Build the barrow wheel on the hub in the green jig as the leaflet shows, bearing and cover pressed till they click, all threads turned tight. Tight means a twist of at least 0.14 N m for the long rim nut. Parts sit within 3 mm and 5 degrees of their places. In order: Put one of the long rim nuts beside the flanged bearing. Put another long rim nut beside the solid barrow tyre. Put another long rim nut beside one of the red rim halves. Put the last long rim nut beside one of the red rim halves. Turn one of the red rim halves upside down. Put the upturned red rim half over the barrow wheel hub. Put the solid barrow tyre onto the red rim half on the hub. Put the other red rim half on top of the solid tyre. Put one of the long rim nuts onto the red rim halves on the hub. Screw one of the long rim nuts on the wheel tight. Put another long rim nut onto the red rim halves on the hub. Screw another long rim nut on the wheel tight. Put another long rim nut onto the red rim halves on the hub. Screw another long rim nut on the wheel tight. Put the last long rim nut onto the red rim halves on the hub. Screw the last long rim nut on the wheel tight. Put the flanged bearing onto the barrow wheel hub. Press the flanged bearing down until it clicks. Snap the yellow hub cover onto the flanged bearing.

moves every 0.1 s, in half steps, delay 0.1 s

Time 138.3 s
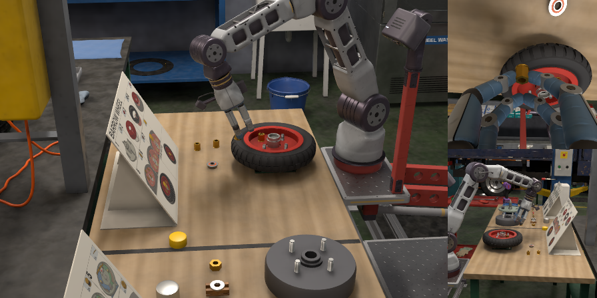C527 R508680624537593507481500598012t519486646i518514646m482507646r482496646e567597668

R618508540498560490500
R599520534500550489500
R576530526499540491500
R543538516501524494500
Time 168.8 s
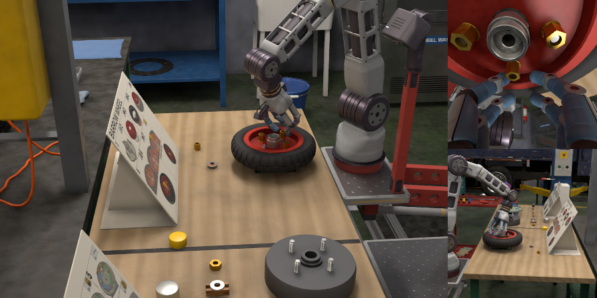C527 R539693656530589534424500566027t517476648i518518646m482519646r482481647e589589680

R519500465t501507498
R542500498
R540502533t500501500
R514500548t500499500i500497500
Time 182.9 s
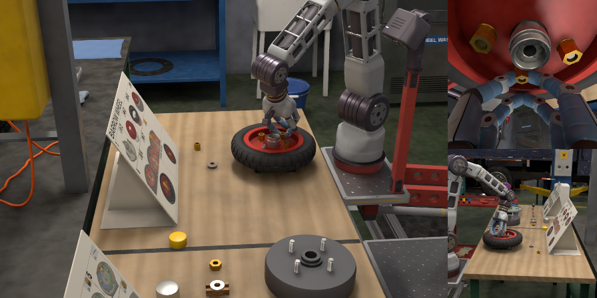C527 R540694654524589539415500553010t518487646i518513646m482506645r482496645e590589679

R501498498500536500500
R501498498500538500500
R502498496497538501500
R502498496497538501500
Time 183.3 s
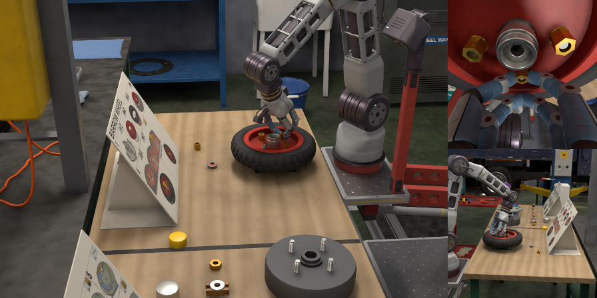C527 R541694653534589531432500573010t518487646i518513646m482506645r482496645e588590679

R502498496500538500500
R502498496500538500500
R502498496500538500500
R501498498500536500500
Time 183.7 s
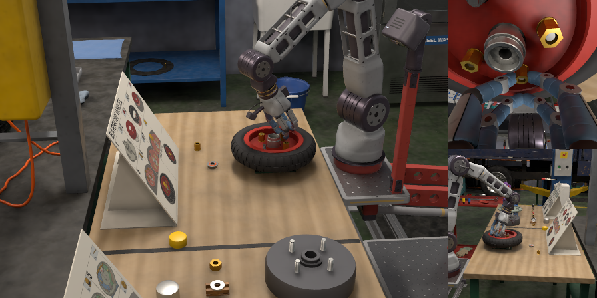C527 R542694653540589521454500589011t517487646i518513646m482506645r482496645e587590680

R501498498500522500500
Ri499464478
hold
hold
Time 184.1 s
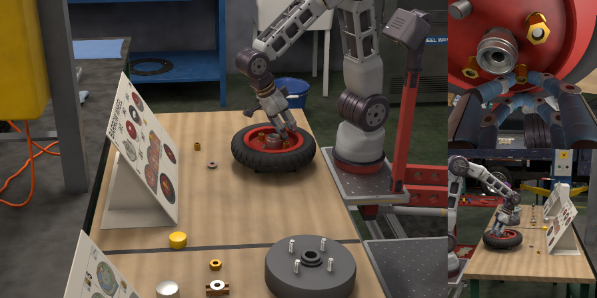C527 R542694652543589514469500595011t517486646i518513646m482506645r482496645e587589681

Rt501514494i499480491m500481490r500519489
Rt500499500i500499500m500499500r500501500
Ri500501500m500501500r500499500
hold
Rt500500499m500500499r500500499
Rt500499499i500500499m500500499r500500499
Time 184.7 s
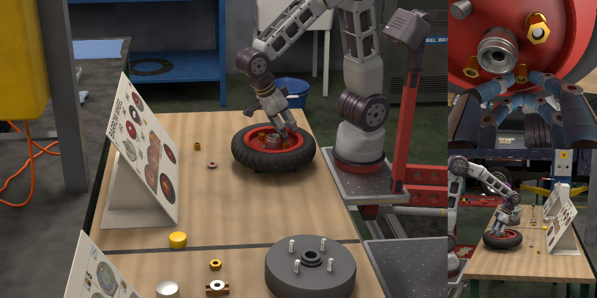C527 R542694652543589514469500595016t517484646i518516646m482508646r482494646e587589681

Rt500495500i500503500m500504500r500496500
Rt501494500i500505500m500509500r500491500
Rt501496501i500505501m500509501r500488501
Rt501499500i500502500m500507501
Rt501502500i500499500m500504501
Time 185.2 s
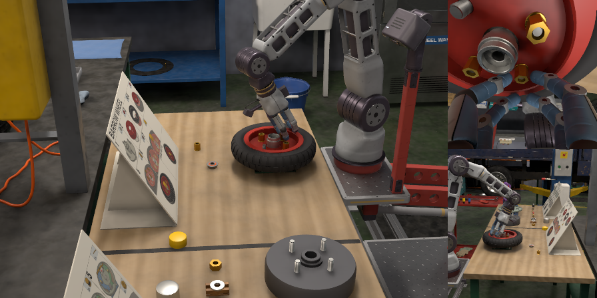C527 R542694652543589514470500595024t517479646i518519646m482513646r482489646e587589681

Rt501503500
Ri500499500
hold
hold
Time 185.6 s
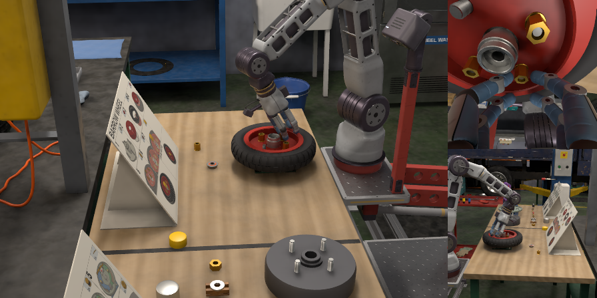C527 R542694652543589514470500595022t519481646i518519646m482518647r482482647e587589681

R500472500
R495446502497498501500t500498500i500502500m500502500r500498500
R468444508493480506500t500495500i500504500m500505500r500495500
R437464514490460509500i500504500
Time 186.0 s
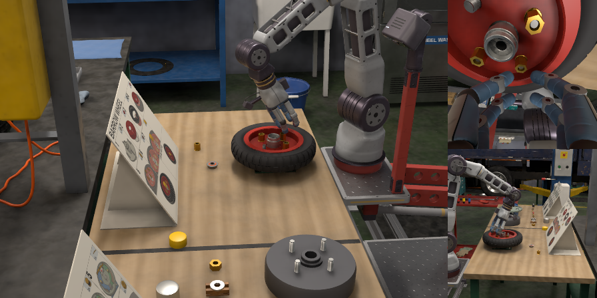C527 R541687652542590513468501595024t519480646i518520646m482519647r482481647e590589682

R416482518489444511500
R404494522488436512500
R399498522490432513500
R399500522493430512500
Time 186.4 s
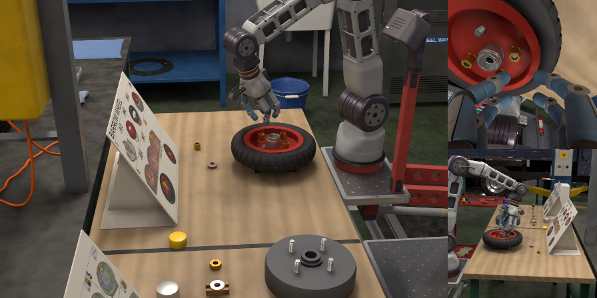C527 R522684657527594520432504573031t519476646i518523646m482523647r482477647e586590681

R399502522495428511500
R401508523500430511500
R404512520502430510500
R409518520505430509500
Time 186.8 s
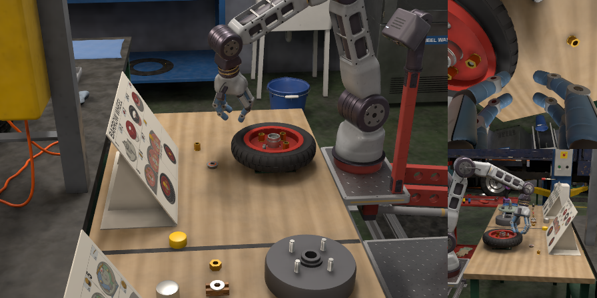C527 R500684662508596527405500530031t519476646i518523646m482523647r482477647e578592679

R413528519510430507500
R419538517515430506500
R426550514515430504500
R435558514518434503500
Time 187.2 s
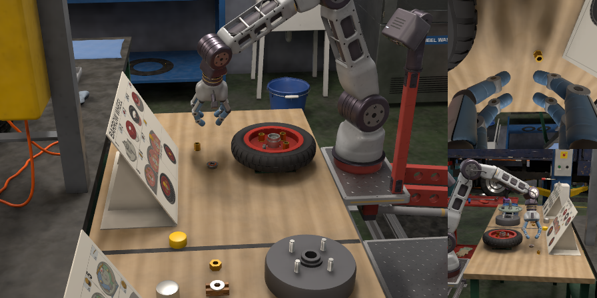C527 R482691666490594534402497479031t519476646i518523646m482523647r482477647e570594677

R452560510518446503500
R467552506514460504500
R486532503507476503500
R496512500
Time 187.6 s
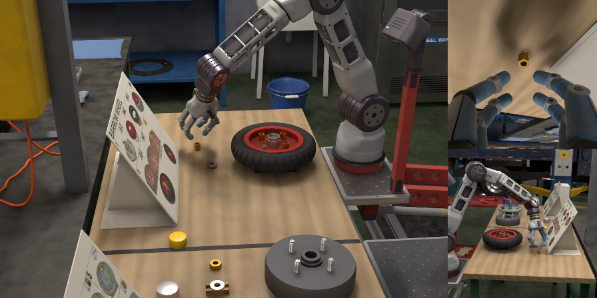C527 R472701668477590538415500448031t519476646i518523646m482523647r482477647e564597674

hold
hold
R499514497500500500500
R497530497501498498500
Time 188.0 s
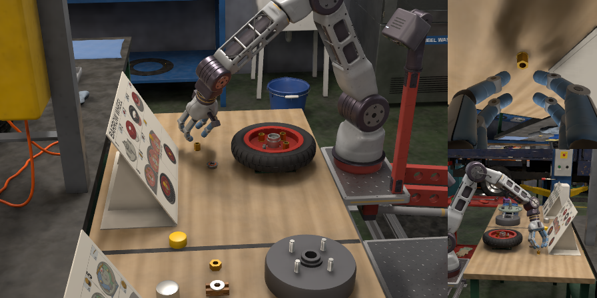C527 R472702668474589537417500444031t519476646i518523646m482523647r482477647e564598674

R499536497
R500532500500498500500
R500518500
hold
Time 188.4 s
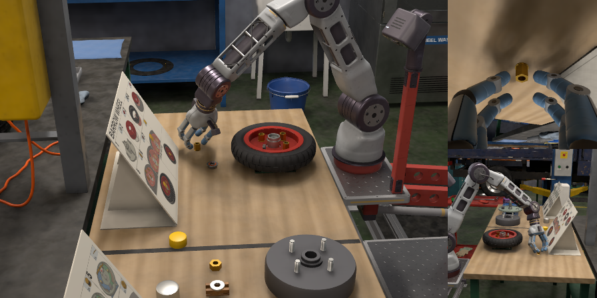C527 R471710668475589538418500443031t519476646i518523646m482523647r482477647e560599673

hold
Rt500503500i500497500m500496500r500503500
Rt500505500i500495500m500495500r500505500
Rm500495500
Rt500505500i500495500m500495500r500505500
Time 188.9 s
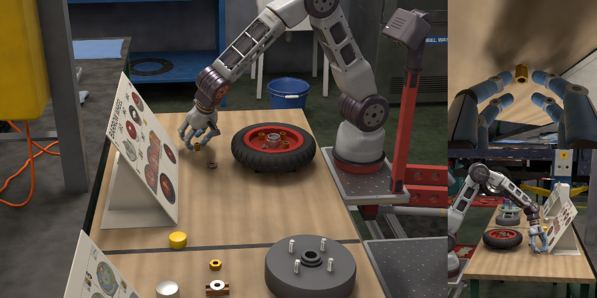C527 R471710668474589537418500443025t519480646i518520646m482520647r482479647e560599673

Rt500505500i500495500m500495500r500505500
Rm500495500r500505500
Rt500505500i500495500m500495500r500505500
Rt499500500i500498500m500495500r500505500
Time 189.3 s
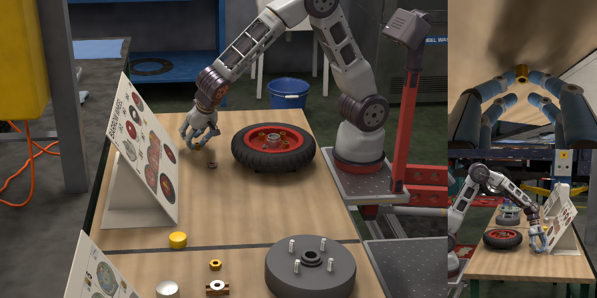C527 R471710668474589537418500443015t519484647i518516647m482515647r482485647e560599673

Rt500499500i500501500m500495500r500505500
Rm500495500r500505500
Rm500495500r500505500
Rm500494500r500505500
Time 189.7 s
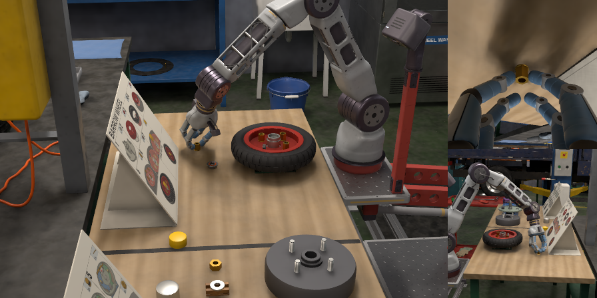C527 R471710668474589537418500443017t518484647i518516647m482509647r482490647e560599673

Rt500501499i500498499m500499499r500501499
Rt500507498i500491497m500493496r500507496
Rt500502500i500498500m500497500r500502500
Rt500501500i500498500m500497500r500502500
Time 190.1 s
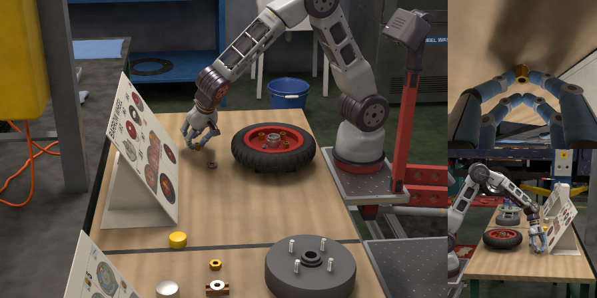C527 R471710668474589537418500443015t519485646i518515646m482506646r482493646e560599673

Rt500505498i500491497m500491497r500509497
Rt500510495i500484493m500484491r500516491
Rt500512495i500482492m500482490r500518490
Rt500513495i500482492m500482490r500518491
Rt500512495
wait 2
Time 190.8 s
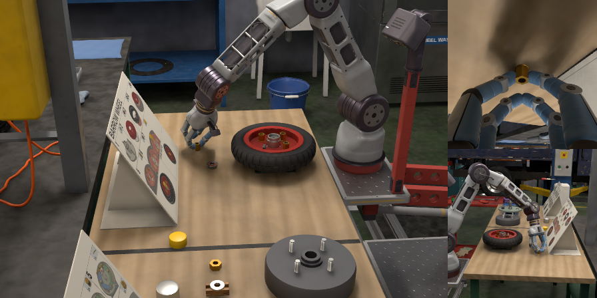C527 R471710668474589537418500443012t519486646i518514646m482505646r482494646e560599673

R500478500
R503456499499496497500
R509440495496482494500
R515438489496468489500
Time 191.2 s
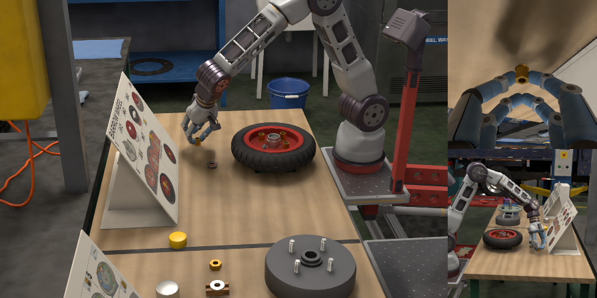C527 R472704668475590536419501441012t519486646i518514646m482505646r482494646e562598674

R527432483493454486500
R535434478492442483500
R547442472491434485500
R555458463492430488500
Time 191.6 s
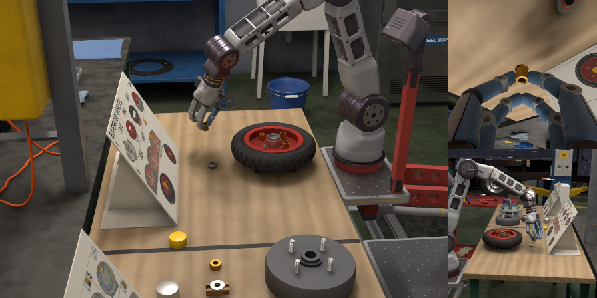C527 R478690663473594522446504416012t519486646i518514646m482505646r482494646e574593679

R562472457491430490500
R565482454492430492500
R570488454491428496500
R573492451491428501500
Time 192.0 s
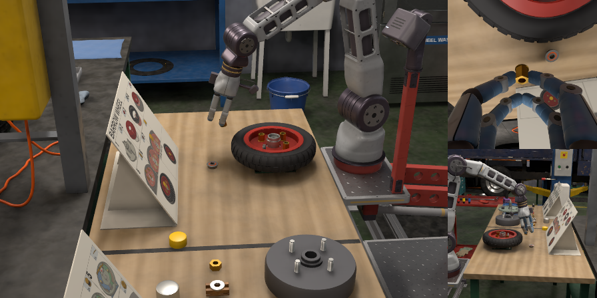C527 R491684653473596502495501400012t519486646i518514646m482505646r482494646e588589684

R574496449491430505500
R575498447490430509500
R577498448491430511500
R575500452492432514500
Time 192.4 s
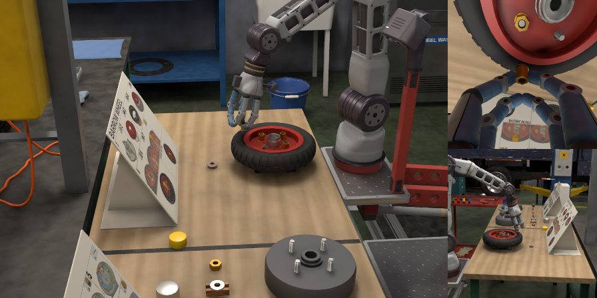C527 R507684642472594481545496411012t519486646i518514646m482505646r482494646e602587689

R567500455491440516500
R555504463492450514500
R537518475495466511500
R518530488498482506500
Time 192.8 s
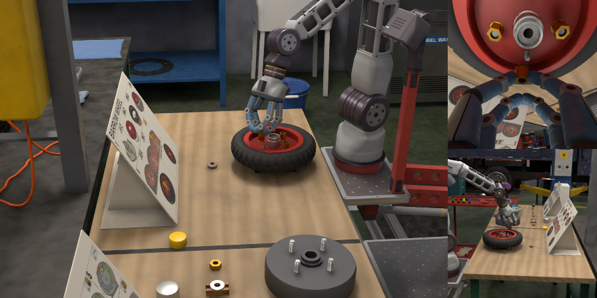C527 R520684632473590466577499436012t519486646i518514646m482505646r482494646e612587694

R507522494
R503508499
R500500500
hold
hold
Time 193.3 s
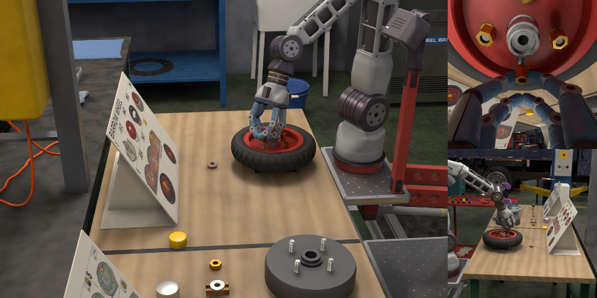C527 R522688631473589464580500440012t519486646i518514646m482505646r482494646e612587694

R498506499
R497512497
R497516497
R500516500
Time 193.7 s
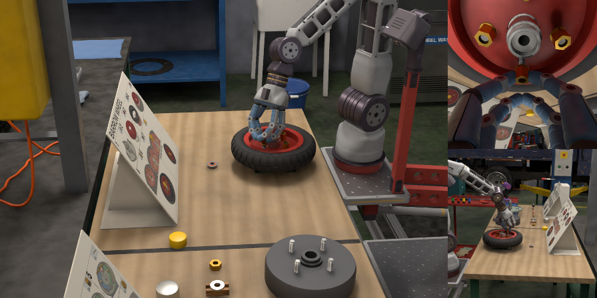C527 R521689631473589464580500440012t519486646i518514646m482505646r482494646e611587694

R500516500
R500516500
hold
hold
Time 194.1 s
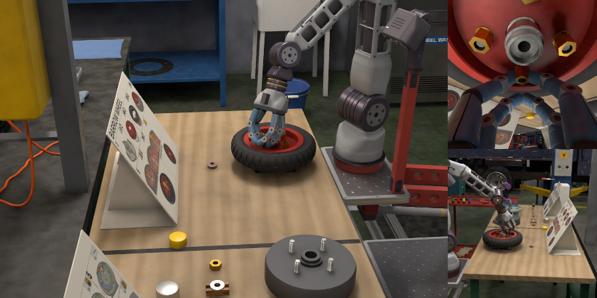C527 R521693631473589464580499440012t519486646i518514646m482505646r482494646e609587693

R500500500
hold
Rt500509497i500487495m500487494r500514494
Rt500503499i500495499m500495498r500505498
Rt500499500i500501500m500501500r500499500
hold
Rt500499500
Ri500501500m500501500r500499500
Rt500497500i500503500m500502500r500497500
Rt500494500i500506500m500507500r500493500
Rm500510500r500490500
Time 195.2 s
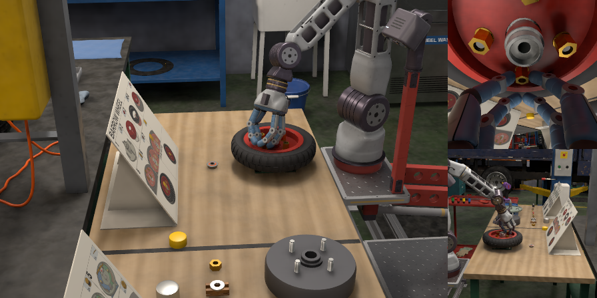C527 R521693631473589464580500440017t519484646i518517646m482507647r482491647e609587693

Rt500497500i500503500m500510500
Rt500501500i500499500m500507500
Rt500502500
Rt500502500
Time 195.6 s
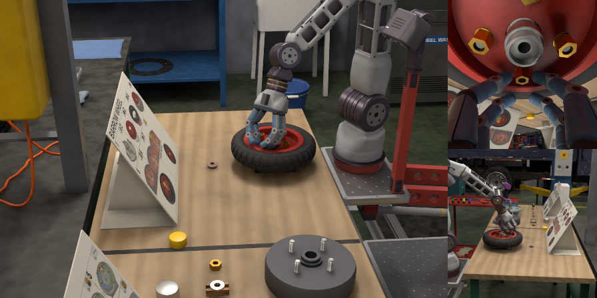C527 R521693631473589464580500440026t519479646i518521646m482517647r482482647e609587693

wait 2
R497500481499508502500
R500498470499514502500
R518500494500510500500
R530500530500504500500t500501500
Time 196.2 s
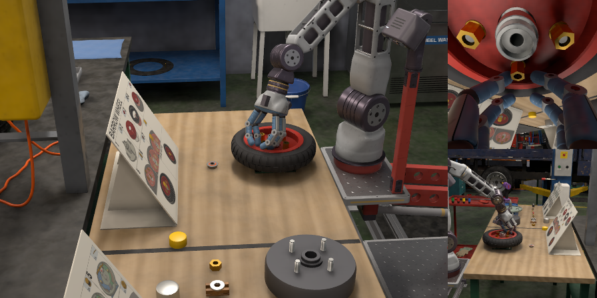C527 R521693628471589465578500437023t519481646i518519646m482519647r482481647e608587692

R513500547
R482500538t500507498
R458502502t500503499
R460502466t500501500
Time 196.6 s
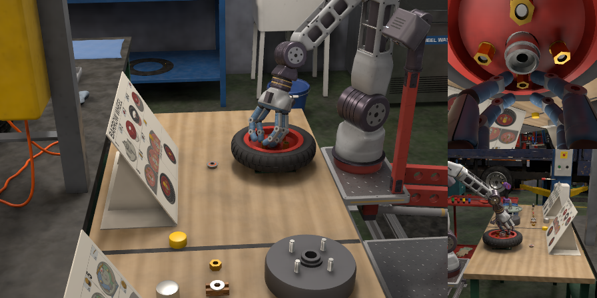C527 R522693634470589465576500435023t518481647i518519646m482519647r482481647e612587694

R486500452t500499500
R521500466i500493499
R541498500i500498500
R540500533
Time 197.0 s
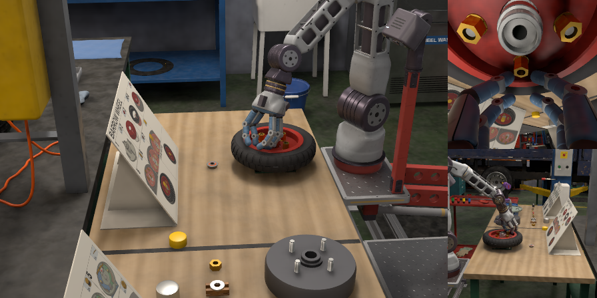C527 R519693628470589466576500435022t518482646i518520646m482519647r482481647e607587692

R513502545
R480502537t501506499
R458502502
R460500466t500501500
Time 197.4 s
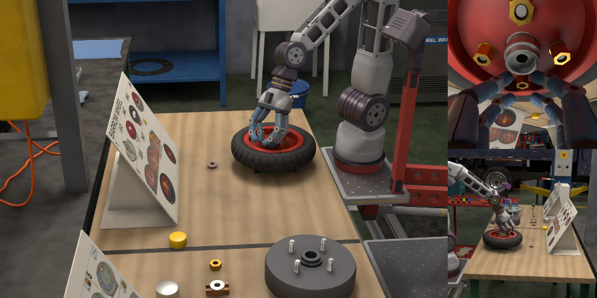C527 R523693634470589465576500435023t518480646i518519647m482519647r482481647e612587694

R486500452
R519500465i500493499
R541498500i500498499
R540500533i500501500
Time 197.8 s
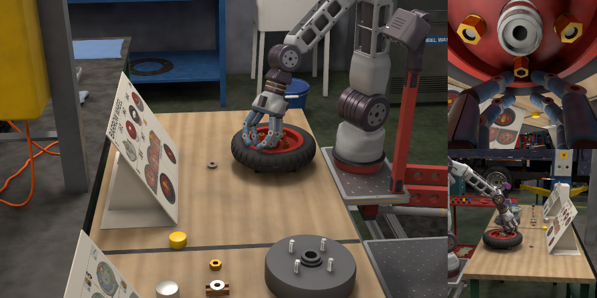C527 R520693627470589466576500435020t518482646i518518646m482519647r482481647e607587691

R513502545
R481502535
R459502500
R460500467
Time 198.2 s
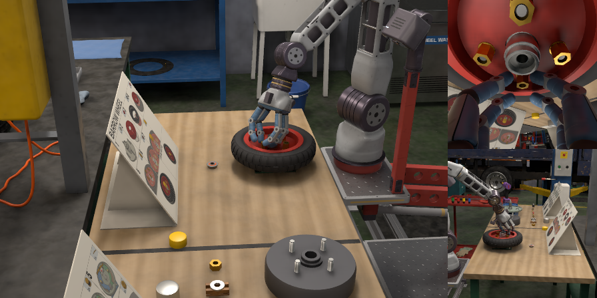C527 R522693634470589465576500435022t518481647i518518646m482519647r482481647e612587694

R485500454i500497500
R521500466i500494499
R542498498i500498500
R540500533
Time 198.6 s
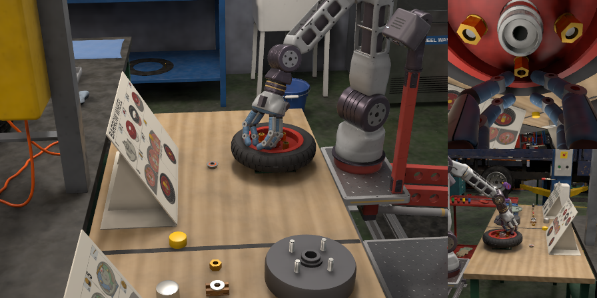C527 R520693627470589466576500435020t518482646i518518646m482519647r482481647e607587691

R513502547
R480502537
R459502500
R460500466
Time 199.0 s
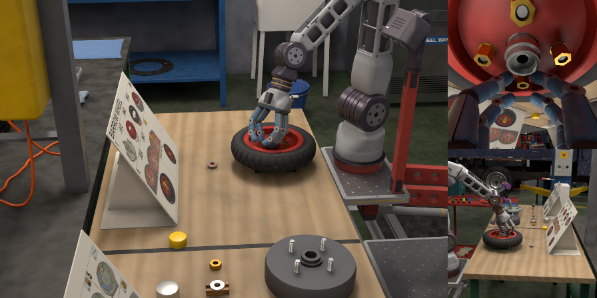C527 R523693634470589465576500435022t518480647i518519647m482519647r482481647e612587694

R486500452
R519500465i500494498
R541498500i500498499
R540500533
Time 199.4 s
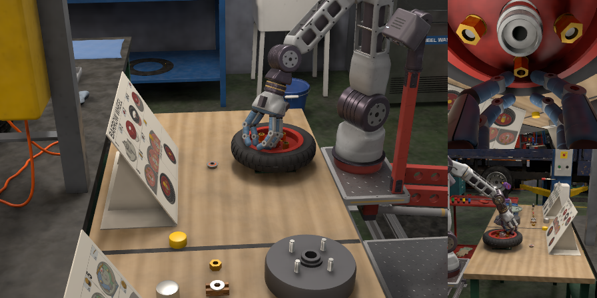C527 R520693627470589466576500435020t518482646i518518646m482519647r482481647e607587691

R513502545
R481502535
R459502500
R460500467
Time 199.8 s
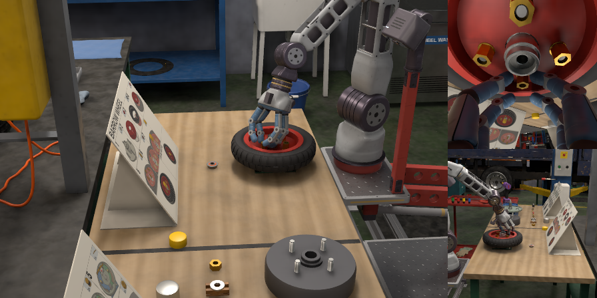C527 R523693634470589465576500435022t518480647i518518646m482519647r482481647e612587694

R485500454i500497500
R520500463i500494499
R542500498i500498500
R540500533
